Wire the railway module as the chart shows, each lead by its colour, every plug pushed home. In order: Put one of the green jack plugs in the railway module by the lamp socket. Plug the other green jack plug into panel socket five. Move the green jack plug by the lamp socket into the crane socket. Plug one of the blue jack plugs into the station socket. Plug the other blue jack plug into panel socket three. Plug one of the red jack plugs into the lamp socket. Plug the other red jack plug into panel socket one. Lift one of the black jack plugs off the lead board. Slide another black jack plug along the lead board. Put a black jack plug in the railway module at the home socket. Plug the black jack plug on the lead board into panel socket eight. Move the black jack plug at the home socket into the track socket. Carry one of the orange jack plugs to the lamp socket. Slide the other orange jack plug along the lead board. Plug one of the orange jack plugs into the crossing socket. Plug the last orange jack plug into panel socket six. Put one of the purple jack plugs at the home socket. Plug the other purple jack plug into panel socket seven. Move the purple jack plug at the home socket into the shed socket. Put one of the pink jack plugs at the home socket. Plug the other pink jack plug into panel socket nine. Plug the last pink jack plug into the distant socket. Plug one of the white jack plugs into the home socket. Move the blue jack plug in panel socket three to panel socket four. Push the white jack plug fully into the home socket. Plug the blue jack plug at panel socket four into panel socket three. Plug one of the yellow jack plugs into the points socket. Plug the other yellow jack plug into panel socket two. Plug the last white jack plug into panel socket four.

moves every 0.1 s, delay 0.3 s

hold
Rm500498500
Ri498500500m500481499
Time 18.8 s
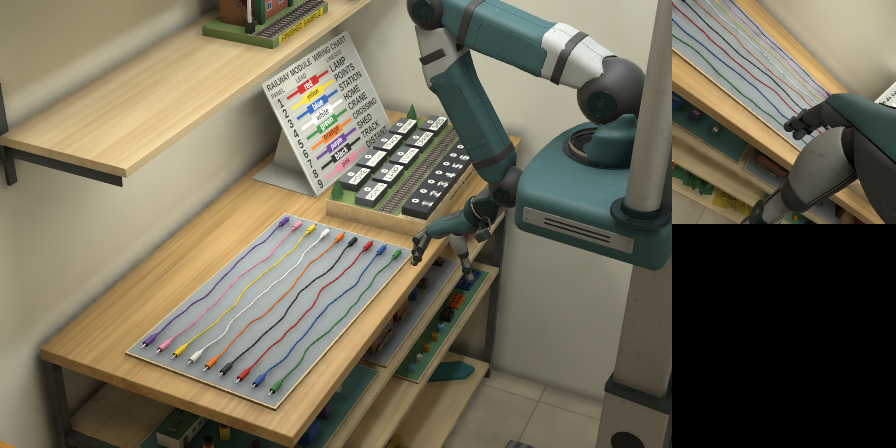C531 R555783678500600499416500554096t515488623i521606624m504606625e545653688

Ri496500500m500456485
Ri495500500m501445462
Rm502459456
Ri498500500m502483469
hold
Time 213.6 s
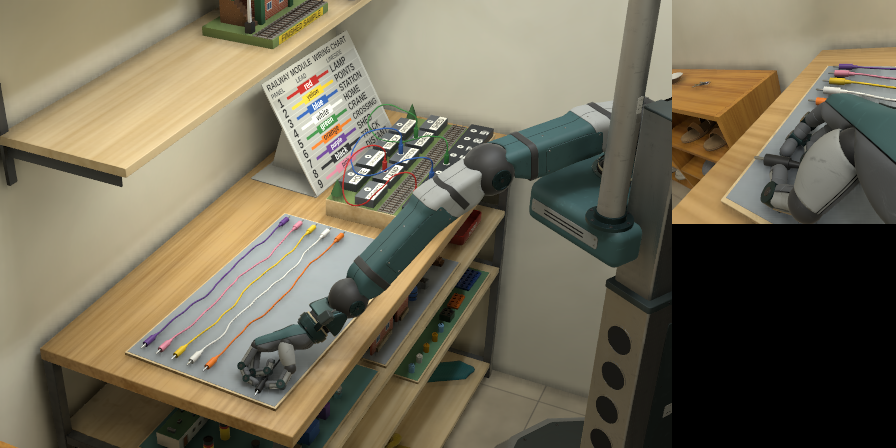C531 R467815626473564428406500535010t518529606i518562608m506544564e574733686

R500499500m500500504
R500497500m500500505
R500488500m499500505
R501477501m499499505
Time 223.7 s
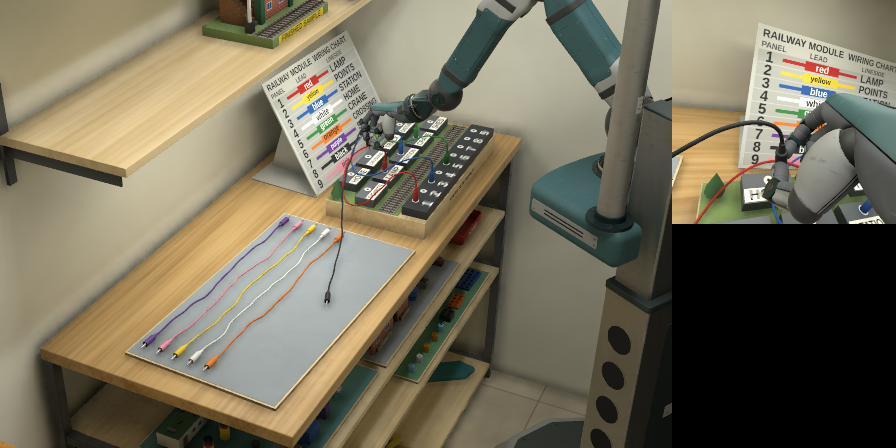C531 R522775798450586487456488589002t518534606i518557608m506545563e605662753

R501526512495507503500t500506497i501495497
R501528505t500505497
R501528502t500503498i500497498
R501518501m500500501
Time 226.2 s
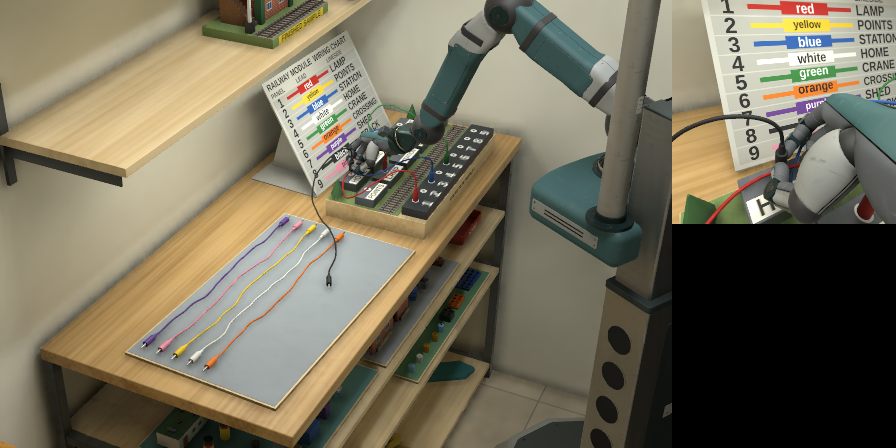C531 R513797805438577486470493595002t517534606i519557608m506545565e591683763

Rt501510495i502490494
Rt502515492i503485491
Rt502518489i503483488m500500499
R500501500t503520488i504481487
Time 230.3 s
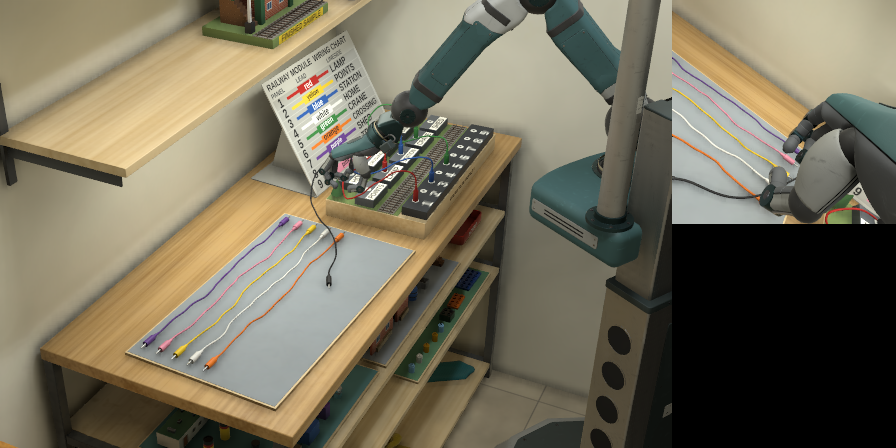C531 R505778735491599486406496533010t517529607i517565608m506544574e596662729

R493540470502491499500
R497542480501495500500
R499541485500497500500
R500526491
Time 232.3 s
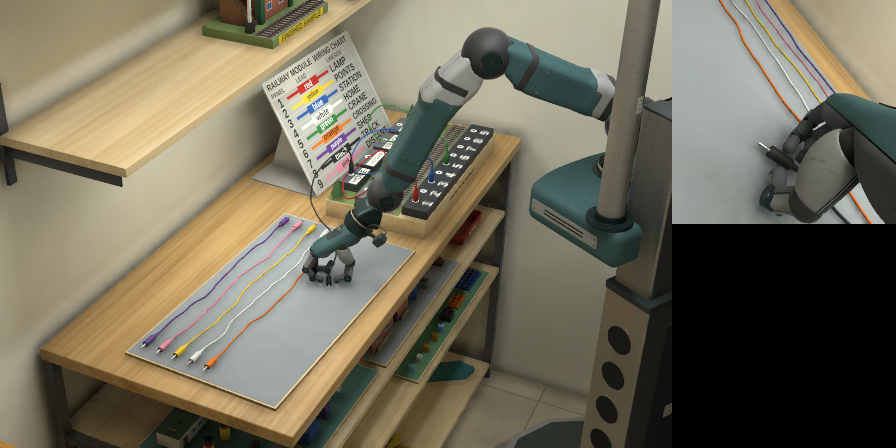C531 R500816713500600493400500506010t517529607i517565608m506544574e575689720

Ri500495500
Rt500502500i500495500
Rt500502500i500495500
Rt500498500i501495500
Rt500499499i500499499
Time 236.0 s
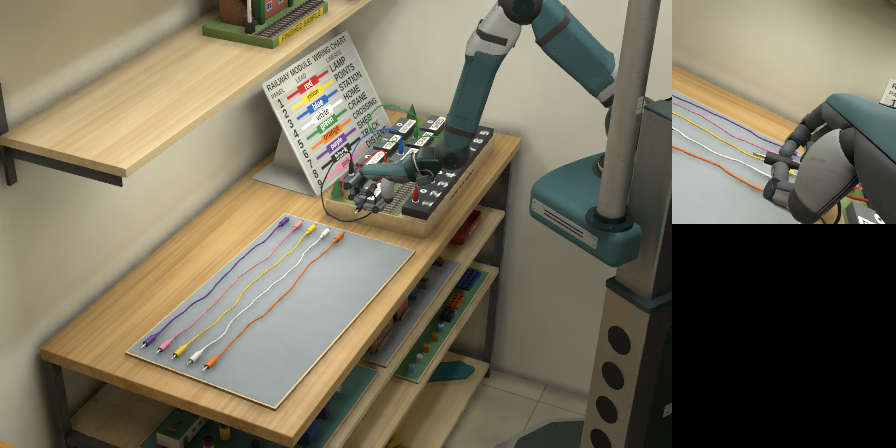C531 R520780746458590495416463539001t518534606i519556607m506545563e598661734

R530481550522498492500
R531488552520500492500
R532493553518502492500
R533496554517503492500
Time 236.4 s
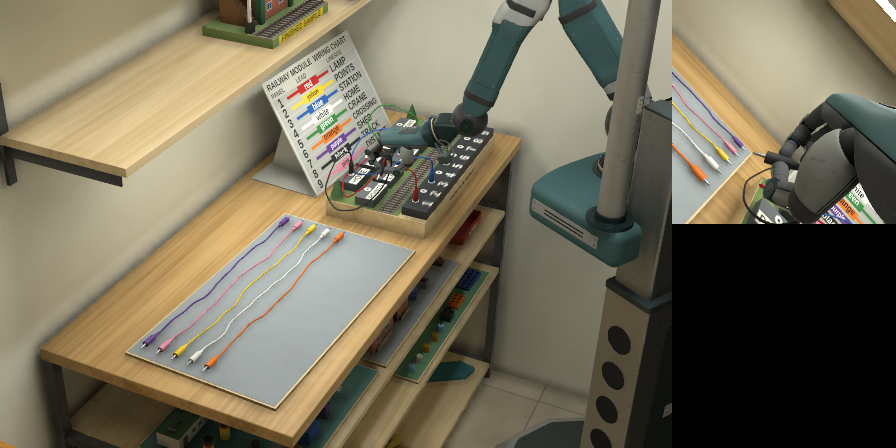C531 R531771763465591521411461522001t518534606i519556608m506545563e612653737

R533498555515504492500
R534500555514504491500
R534500555514504490500
R534500555514504490500
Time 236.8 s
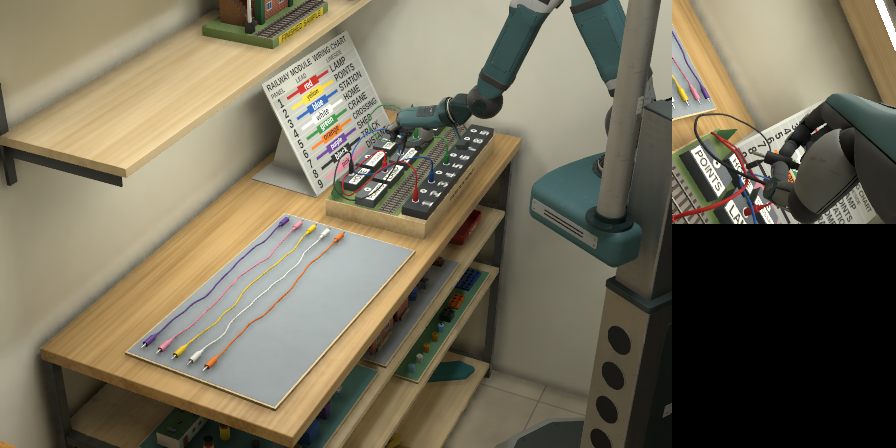C531 R544768785476587544407467515001t518534606i519556608m506545563e619651742

R534500555514504490500
R534501555513504489500
R534500555512504488500
R535501555511504487500
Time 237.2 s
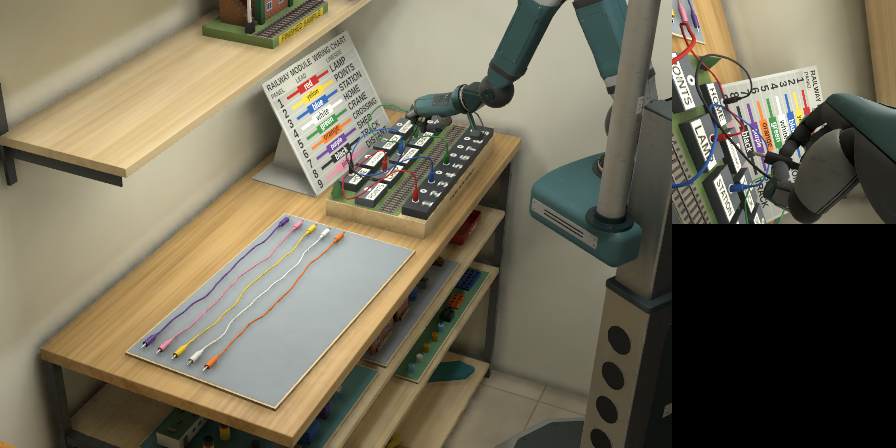C531 R558767807490579561404477515001t518534606i519556608m506545563e622652749

R535502555511504488500
R535506555509504489500
R534512553507505491500
R531521548504506494500
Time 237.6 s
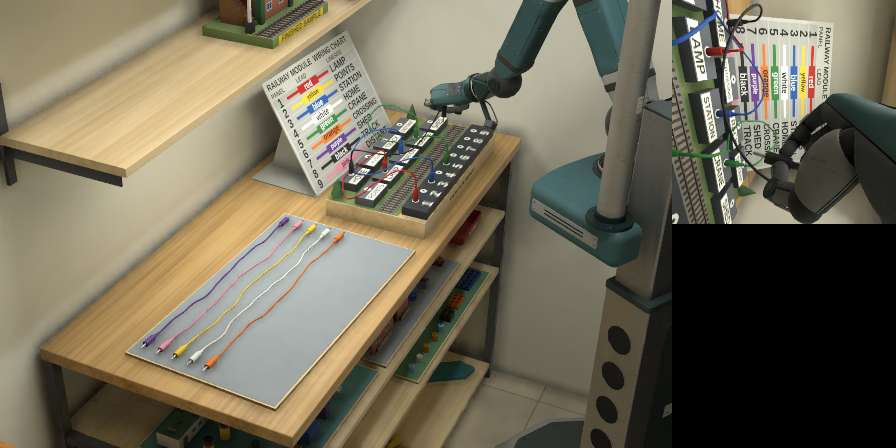C531 R574767832507567574402492517001t518534606i519556608m506545563e625654757

R526529540502507497500
R517532527501505499500
R509530514
R504529505
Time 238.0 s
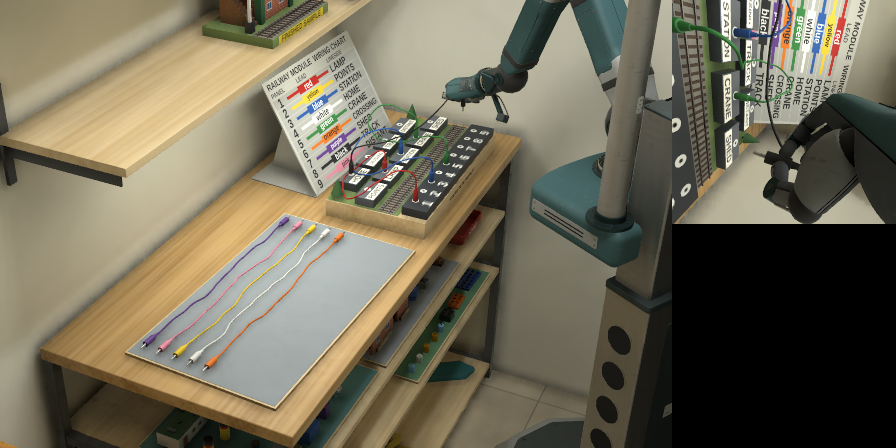C531 R585773849519561577403500523001t518534606i519556608m506545563e625661770

R502527501
R500517500
R500506500
hold
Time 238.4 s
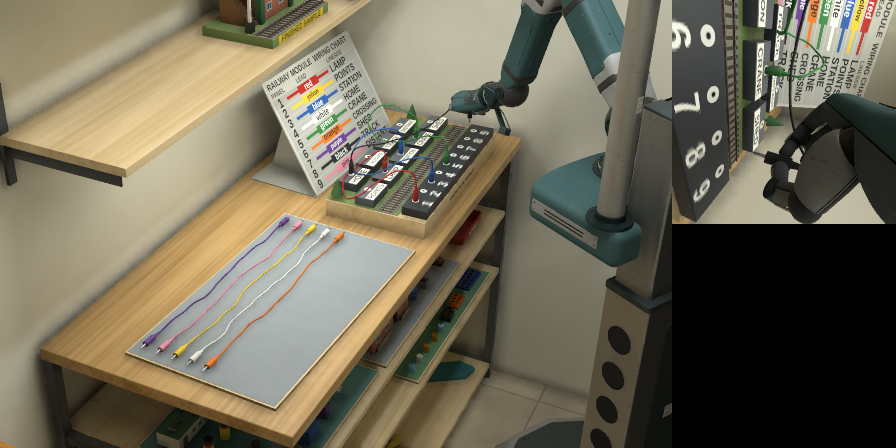C531 R589785854522560577404500527001t518534606i519556608m506545563e622670779

hold
R499505500501502505500
R499510500502503509500
R499511500502503507500
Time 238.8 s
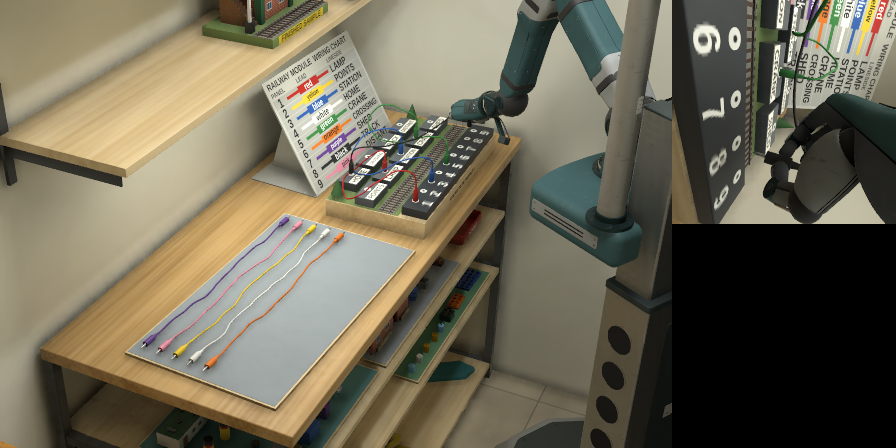C531 R589788854522560577404500527001t518534606i519556608m506545563e621672780

R499509500
R500507500
R500505500
R500504500
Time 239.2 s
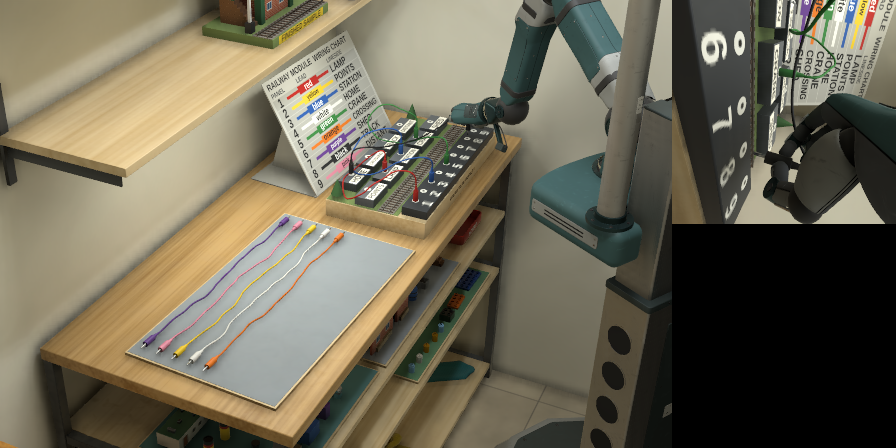C531 R589792854519560578405491530001t518534606i519556608m506545563e620676783

R500504500
hold
hold
hold
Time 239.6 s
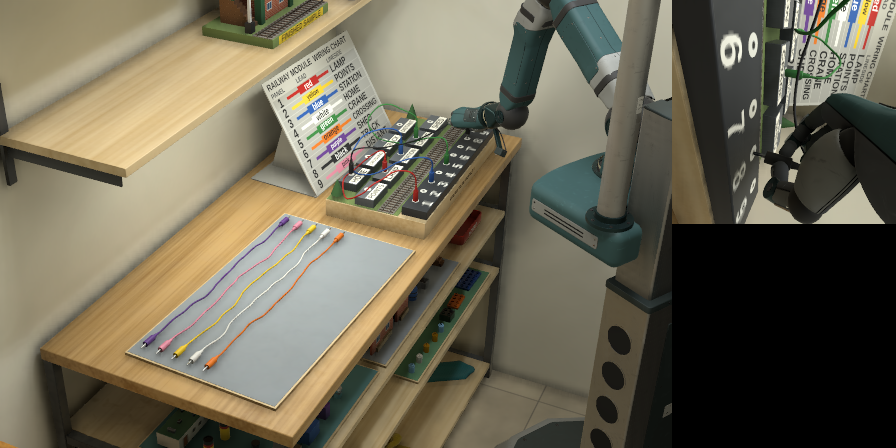C531 R589794854519560578405491530001t518534606i519556608m506545563e619678784

Rt501512493i502490494m500500501
R500501500499500500500t502518489i503484490
R499501499495502501500t502519488i504483489
R499502498490504503500t503520488i504482489m500500499
R499503499488505504500i504482488
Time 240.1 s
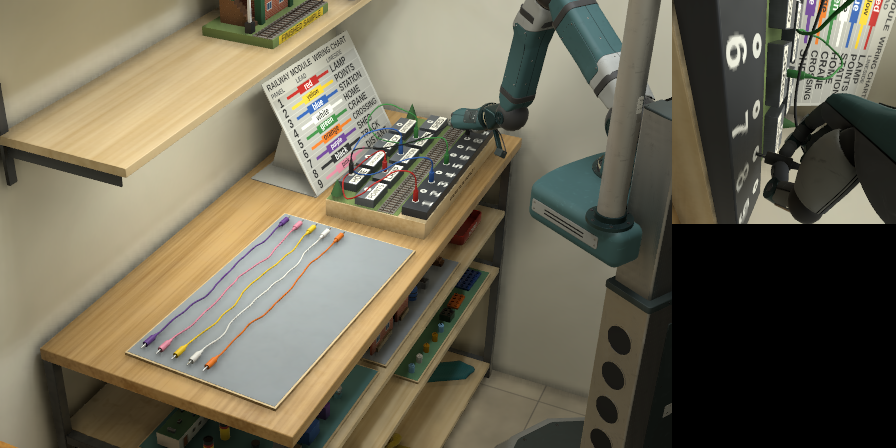C531 R589794854519560578405491530000t518535606i519556608m506545563e619678784

R500504499488505503500
R500505499492504502500
R501506498
R502506498
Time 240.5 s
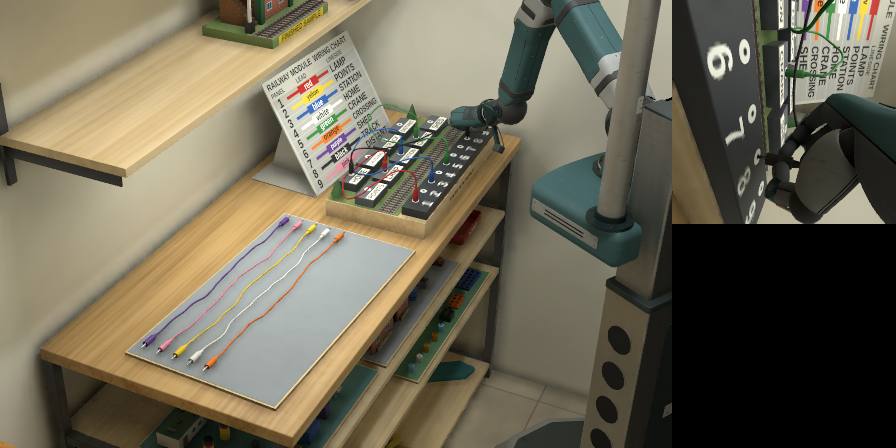C531 R588795854520570568407492536000t517535606i519556608m506545563e620675782

R502507498
R502507499
R501507500
R500508500
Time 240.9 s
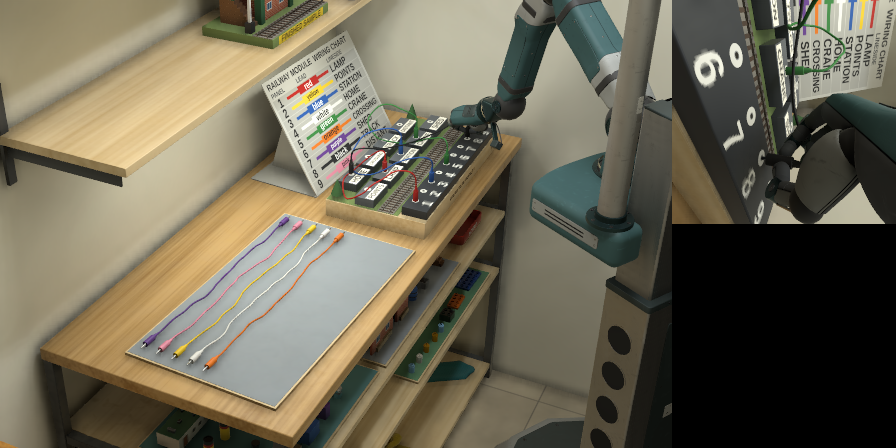C531 R589796854521574564408492539000t517535606i519556608m506545563e620675783

R499508500
R499509499
R499509498499499499500
R500509497
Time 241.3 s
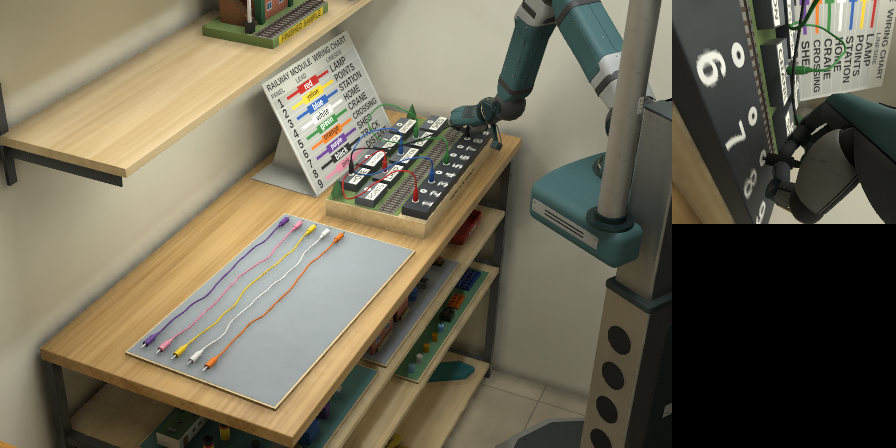C531 R589797854521574564408492539000t516535606i518556608m506545563e620676783

R501509497
R503509498
R503507499499501500500t505520488i505481486
hold
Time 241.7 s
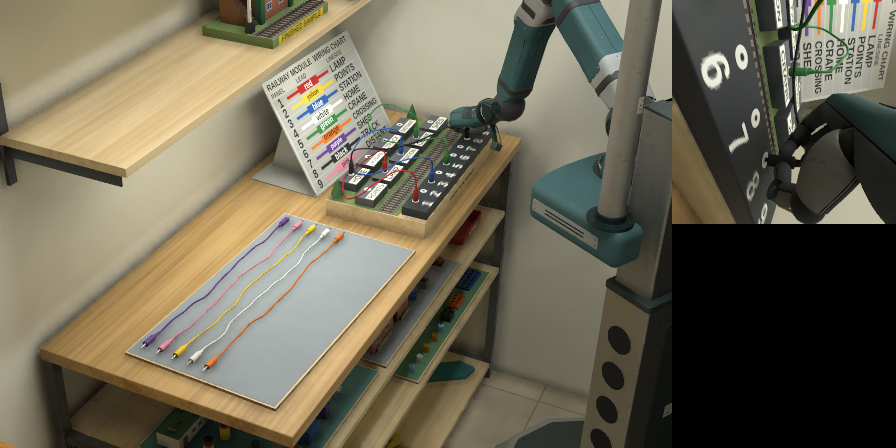C531 R588798853521574564408493538000t515535606i518556608m506545563e620676783

R501507499
R500505500
R500502499500499499500
hold
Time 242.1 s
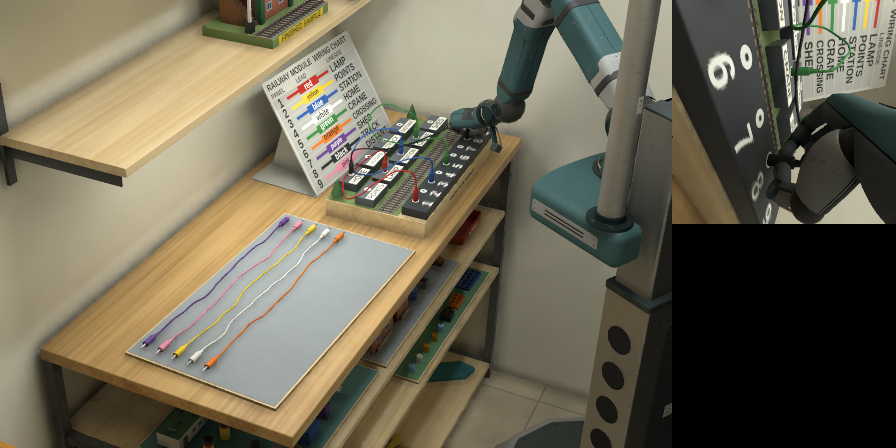C531 R589798853521574564408492539000t515535606i518556608m506545563e620677783

R500502500
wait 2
Rt504518489i504483488m500500501
R500501500t503509496i502493494m500499505
Rt502498500i500505498m500499506
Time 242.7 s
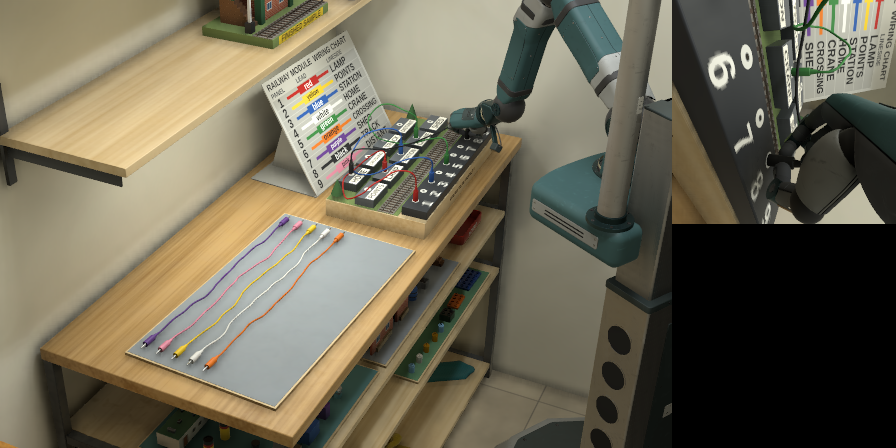C531 R588798853521574564408493538000t516535606i518556608m506545563e620676783

R500499499t502494500i499509499m500498508
R498495496t501493501i498510501m500500506
R497489493500499500500i499506501m500500505
R496484490500498500500t500498500i500501500m499501506
R495480487500498500500i500499500m500501503
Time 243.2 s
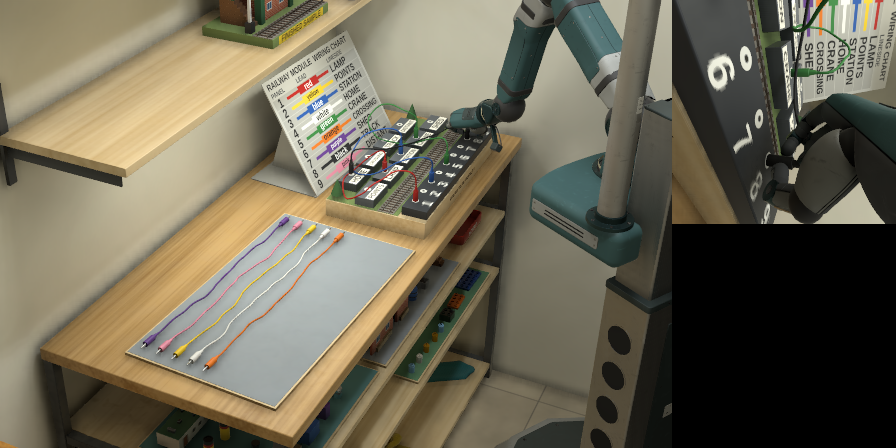C531 R588797853521574564408493538008t518530606i518564607m507542571e620675782

R493471482500497500500m500501501
R490463477499496500500
R487458475498497502500
R483458476496500506500
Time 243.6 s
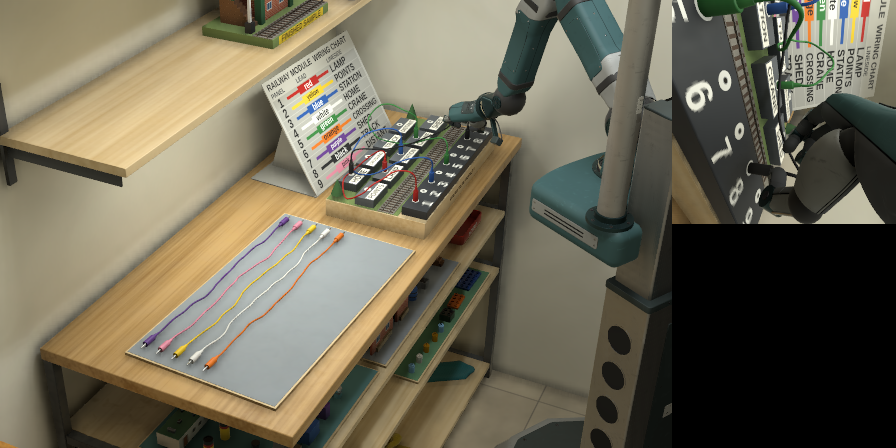C531 R586788847519574565407493535011t518528606i518565608m506544575e621668776

R476462478491505513500
R469467479486509519500
R465477481482512521500
R464486482481513522500
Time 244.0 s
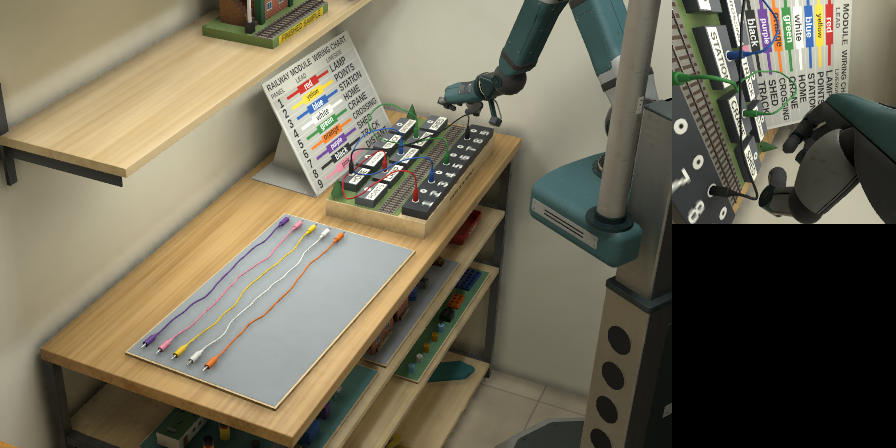C531 R578772837511579560408486536011t518528606i517565608m506544575e625656761

R464493482481513522500
R464496482481513522500
R464498482481514521500
R464500482480514521500
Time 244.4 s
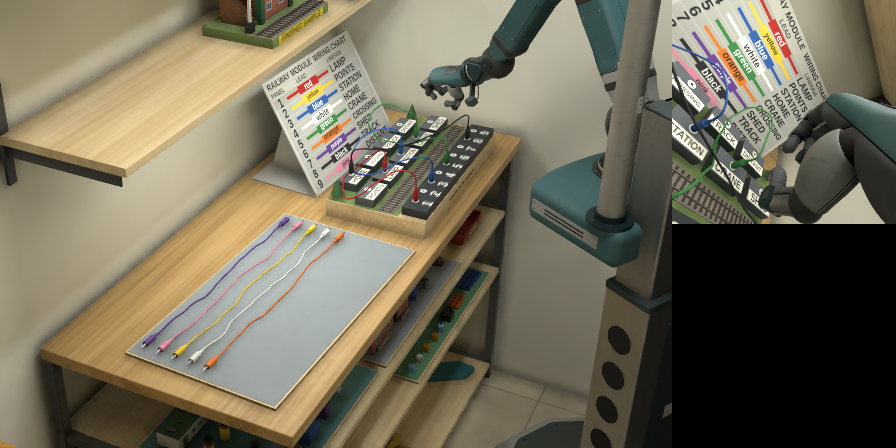C531 R564765829493593537423471557011t518528606i517565608m506544575e625653755

R465502481480514520500
R464503481480514520500
R464505481479514519500
R464509481478514519500
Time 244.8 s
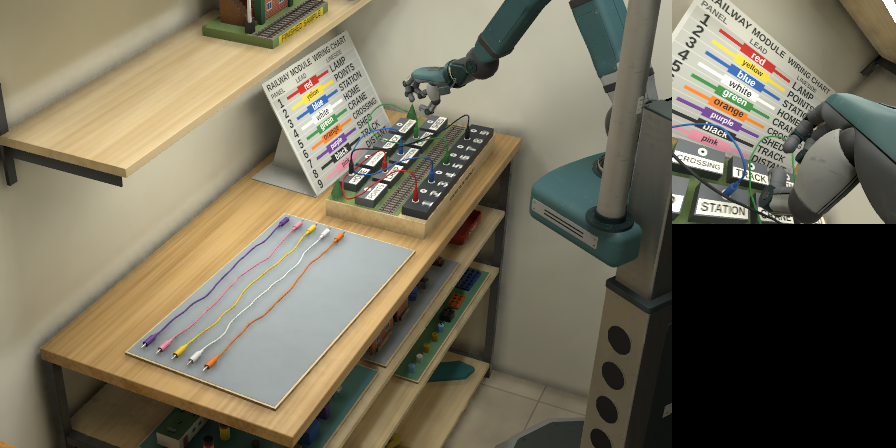C531 R548765821470594514446471579011t518528606i517565608m506544575e620655754

R464516482478514518500
R467521483480513517500
R479516488487508511500
hold
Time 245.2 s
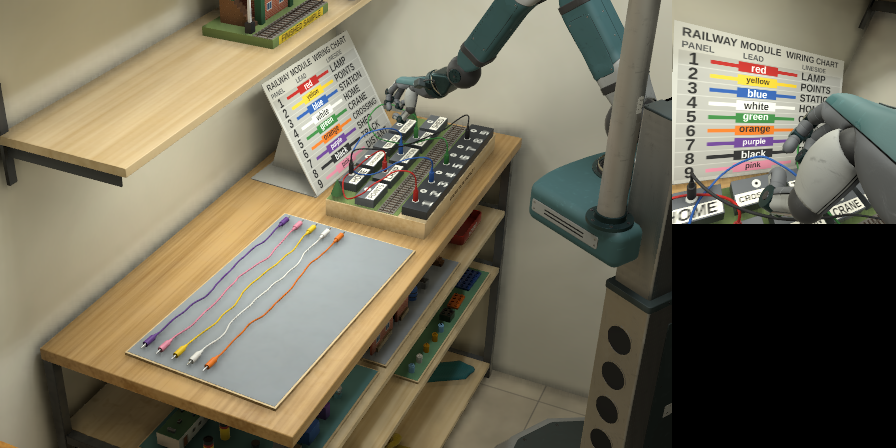C531 R533768813446584495469487594011t518528606i517565608m506544575e612659756

R500500499
R501500500500500500500
R499502499
R496510496500499500500
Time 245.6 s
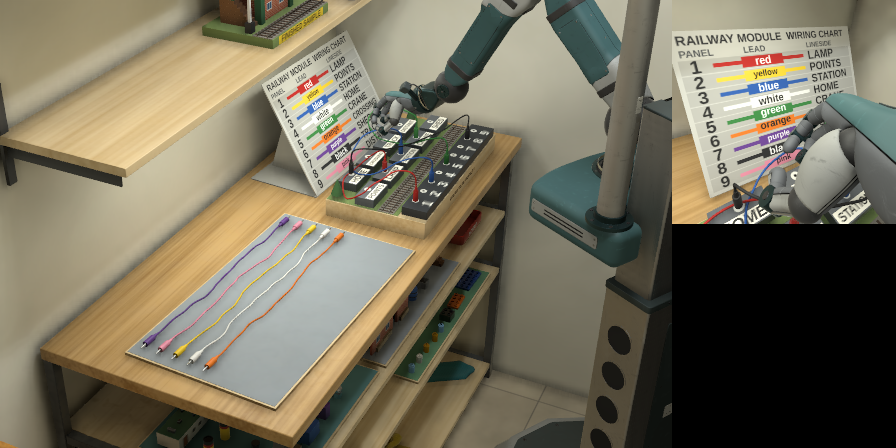C531 R527772810438578490477495597011t518528606i517565608m506544575e608662757

R493520493500498500500
R491526492500498500500
R490527493500498500500
R489528494500498500500
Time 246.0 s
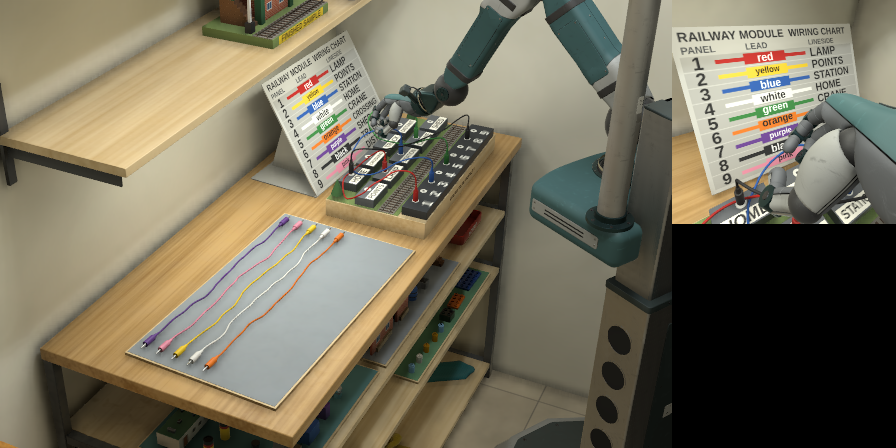C531 R525778808438578488476495597011t518528606i517565608m506544575e605665758

R488530496500498500500
R487531497500498500500
R487529497500498500500
R488521498
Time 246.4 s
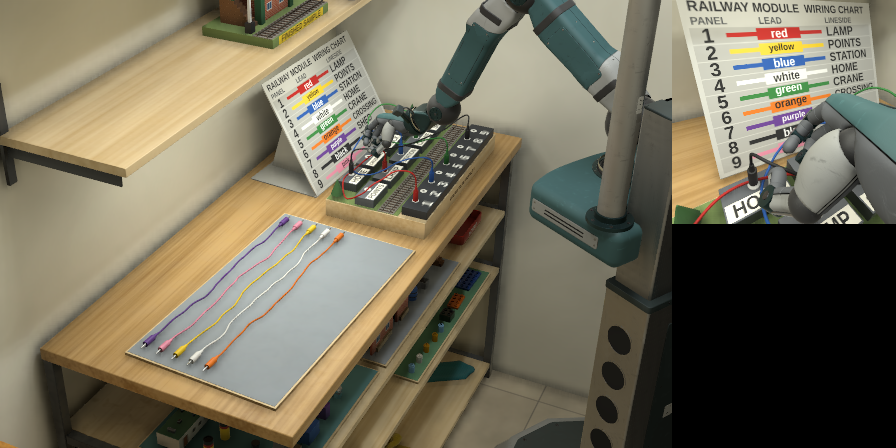C531 R520790806439578486473495596011t518528606i517565608m506544575e597674761

R489512500500499501500
R489506501500499500500
R489504500500499500500
R493502500
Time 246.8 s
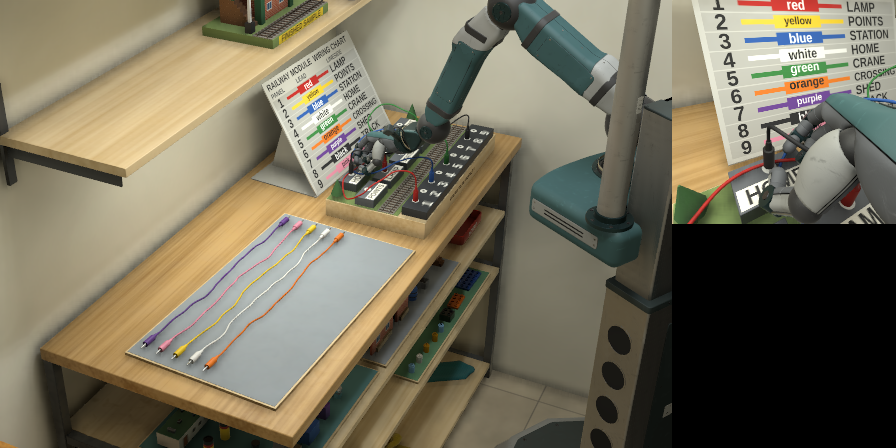C531 R515797805439578485471495596011t518528606i517565608m506544574e592682763

hold
Rm500499500
hold
Rt500505500i501495500
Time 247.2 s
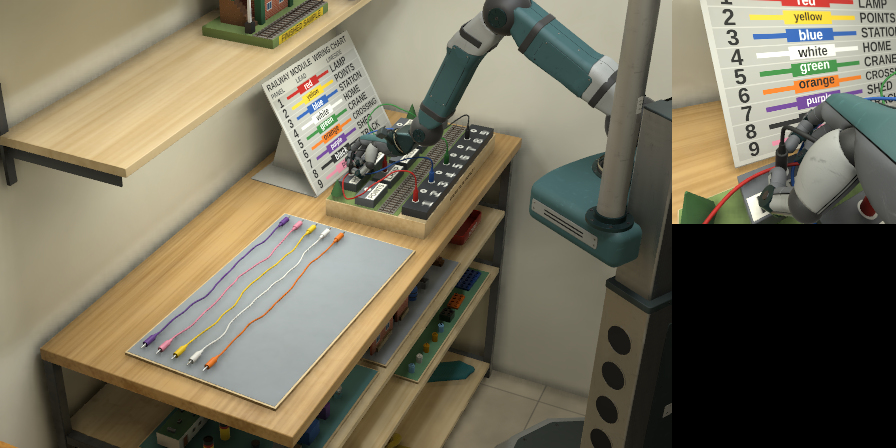C531 R513799805439578485470495595011t518528606i517565608m506543574e590684763

hold
R500500500i501495500m500501500
Rt500502500i500495500
Ri500495500
Rt500497500i500495500
Rt500500499i500498499
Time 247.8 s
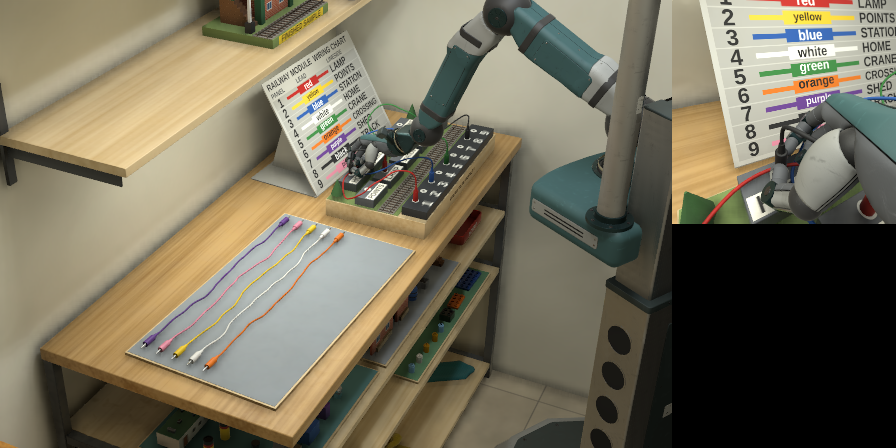C531 R512799805439578485470495595003t518533606i518559608m506544574e590684763

Rt500504498i501496497m500500498
Rt501508497i502493496m500500497
Rt501508497m500500497
Rt501508497i501492496m500500497
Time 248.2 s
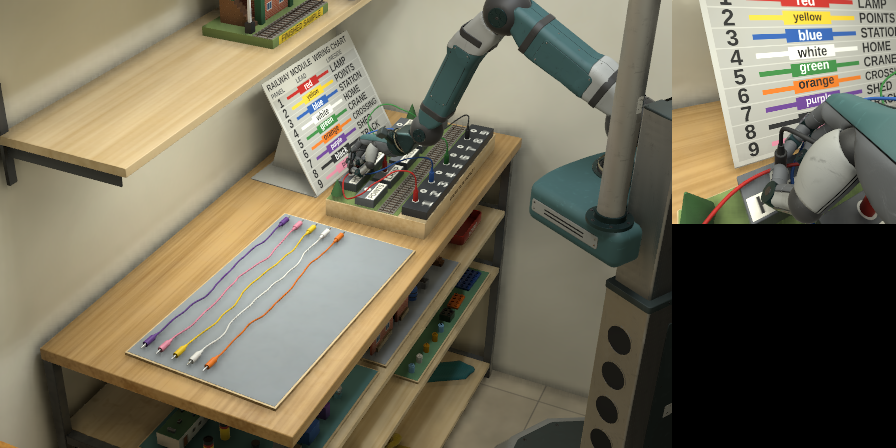C531 R512799805439578485470495595003t518532606i519556608m506544574e590684763

Rm500500497
Rm500500497
Rt501508496i502491495m500500497
hold
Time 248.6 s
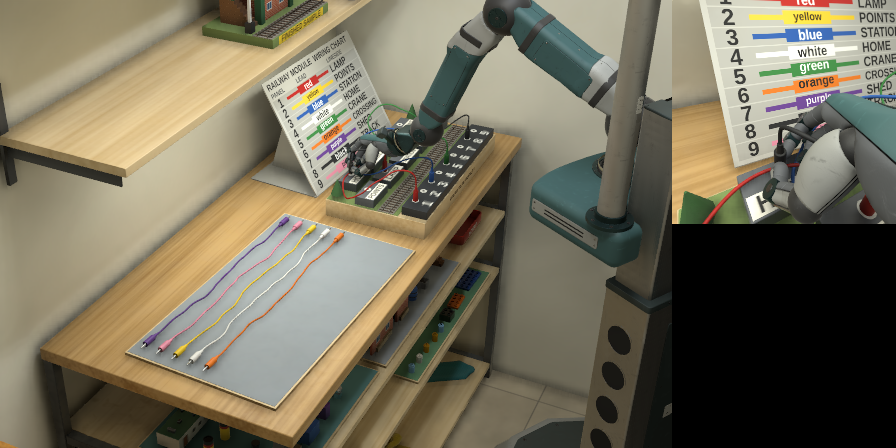C531 R512799805439578485470495595001t518534606i519556608m507544570e590684763

R500498500m500500497
R500495500
R500493500m500500497
R500491500
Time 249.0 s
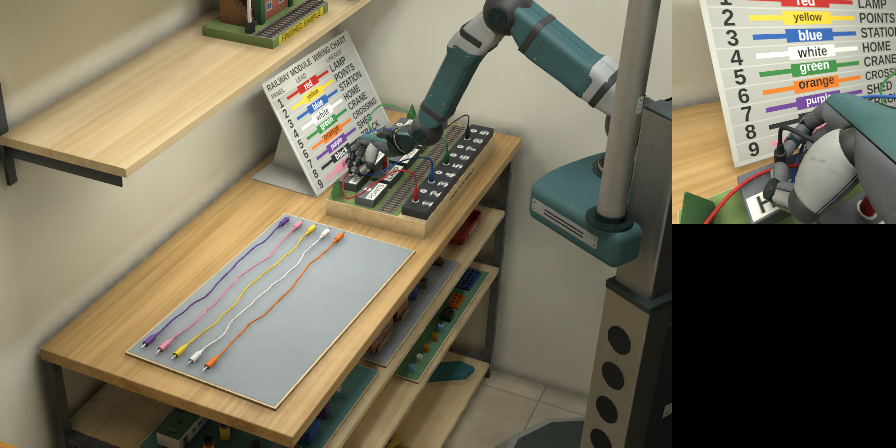C531 R513799805439578485470495595001t518534606i519556608m507544567e591683763

R500486501
R500482501t501509496m500501499
R501475501
R503468503500501499500
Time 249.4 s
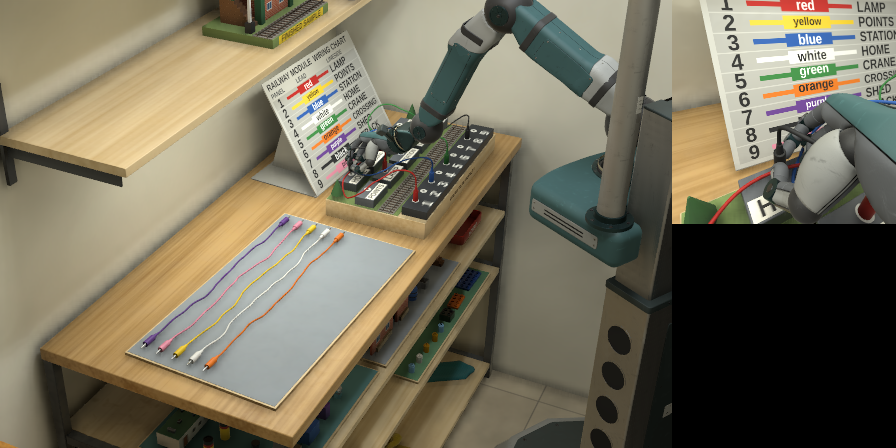C531 R512796805439578485470495595001t518534606i519556608m507544564e592681762

R509457511498503498500
R515450521497506498500
R523458534497508498500
R530473544498510498500
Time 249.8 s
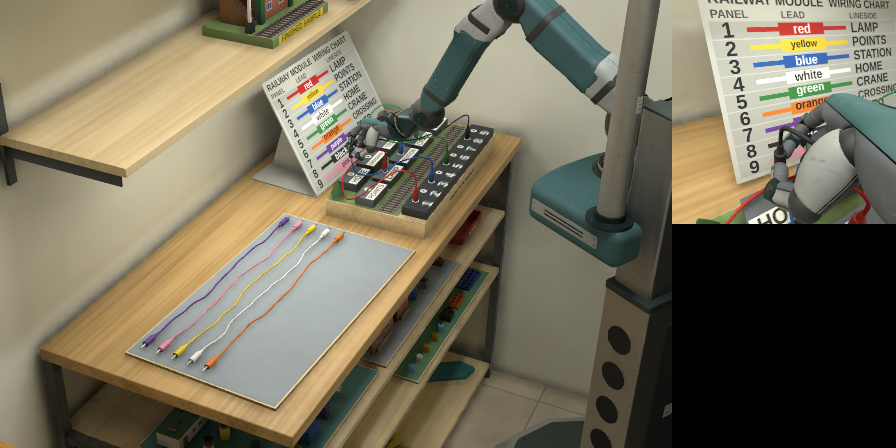C531 R514782807440578485472497596002t518534607i519556608m507545563e598672759

R535487551499511499500
R537497553500511500500
R538505553500511500500
R537511552500511500500
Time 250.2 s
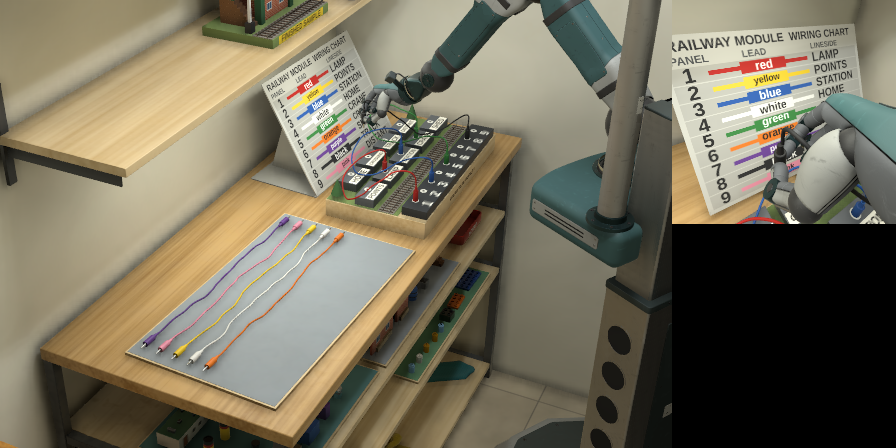C531 R525769824439579491485500599002t518534607i519556608m507545563e609664761

R532520545500509500500
R525527535501507500500
R516531521
R508531510500502500500
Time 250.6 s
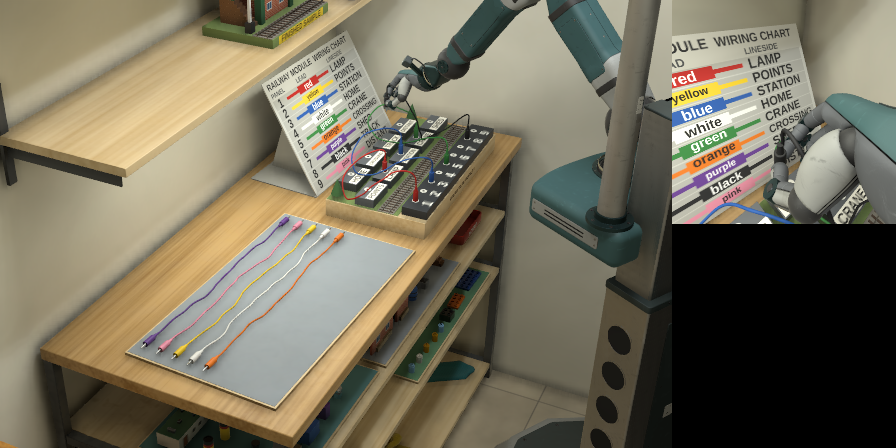C531 R538772842438579499499500600002t518534607i519556608m507545563e612668770

R504530503
R502527501
R501517501
hold
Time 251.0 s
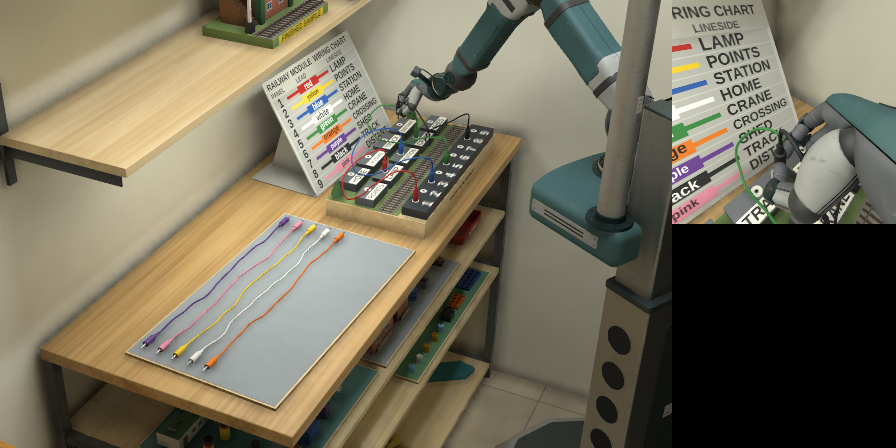C531 R543784849439579502504500600002t518534607i519556608m507545563e610676777

hold
R501500500
hold
hold
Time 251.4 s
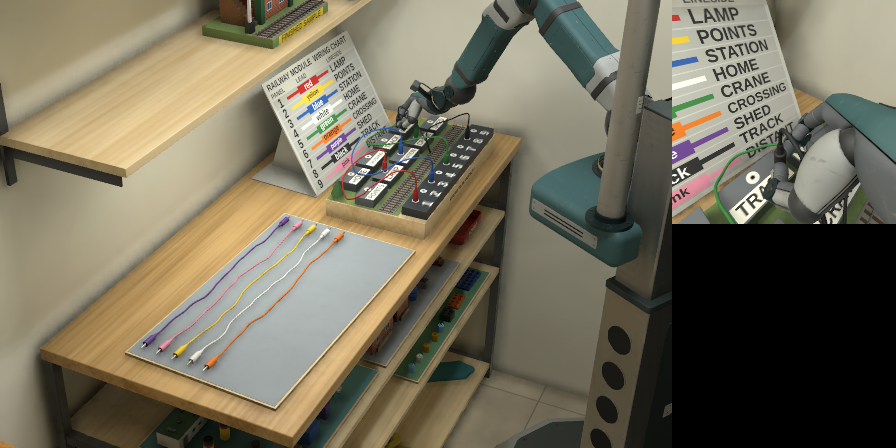C531 R544790850439579502504500600002t518534607i519556608m507545563e609679779

hold
hold
hold
R493502500502499501500
